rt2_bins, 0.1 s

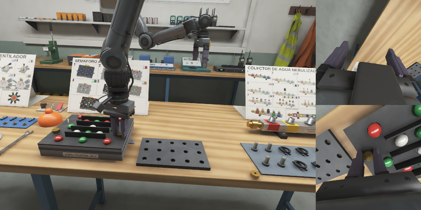R -58 -435 68, 0 0 -100, -81 58 0, 25. L 461 -50 271, 0 0 -100, 0 -100 0, 94. Base. Camera -104 -979 399, 30 88 -38, 95 -30 4

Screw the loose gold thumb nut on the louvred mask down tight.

0 128 128 128 128 128 87 255 128 128 128 128 128 128 0 128 128 128
